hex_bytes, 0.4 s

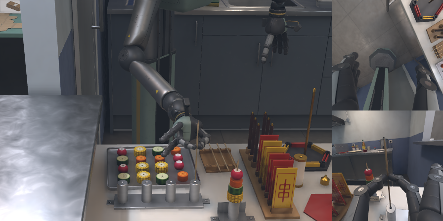R 100 670 1271, 18 1 -98, -98 0 -18, 0, tips 0 -9 145, 23 96 135, 0 8 147, -23 91 138. L 415 575 1839, 0 100 0, -57 0 -82, 126, tips 0 76 145, 23 -74 147, 0 -74 147, -23 -74 147. Base. Camera 855, 1 41 91, 100 -2 0

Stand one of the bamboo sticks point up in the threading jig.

771803807800800800FFF8007F4800800800800800800800800800800800800800800800800000800800800800800800800800800800800800800800800
